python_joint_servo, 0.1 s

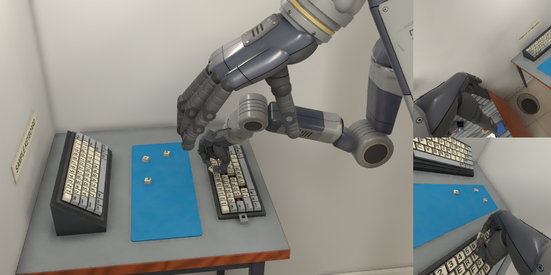R joints 7 9 -13 98 -29 -84 54, 473 -263 40, 1 0 -100, 63 -78 0, 4, tips 18 32 107, 18 59 108, 7 45 63, -10 41 57, -21 40 51. L joints 54 94 -36 99 75 -115 35, 454 274 474, 0 0 -100, -100 0 0, 96, tips 15 12 123, 21 -106 124, 4 -106 125, -13 -107 122, -28 -104 102. Torso joints 675. Base. Camera 498 743 750, -1 -85 -52, -100 1 0
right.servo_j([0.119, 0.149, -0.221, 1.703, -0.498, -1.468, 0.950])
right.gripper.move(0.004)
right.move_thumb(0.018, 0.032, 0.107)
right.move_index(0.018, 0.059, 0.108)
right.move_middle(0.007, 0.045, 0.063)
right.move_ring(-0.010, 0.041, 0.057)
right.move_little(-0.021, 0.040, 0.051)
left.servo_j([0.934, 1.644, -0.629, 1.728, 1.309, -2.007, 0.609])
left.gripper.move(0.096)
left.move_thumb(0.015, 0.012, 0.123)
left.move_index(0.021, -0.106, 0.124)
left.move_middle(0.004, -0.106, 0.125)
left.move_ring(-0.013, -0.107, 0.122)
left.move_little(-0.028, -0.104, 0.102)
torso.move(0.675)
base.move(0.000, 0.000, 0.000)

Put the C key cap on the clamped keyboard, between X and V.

right.servo_j([0.009, 0.138, -0.262, 1.706, -0.609, -1.711, 1.307])
right.gripper.move(0.000)
right.move_thumb(0.018, 0.038, 0.103)
right.move_index(0.019, 0.052, 0.104)
right.move_middle(0.007, 0.044, 0.063)
right.move_ring(-0.010, 0.043, 0.056)
right.move_little(-0.021, 0.041, 0.051)
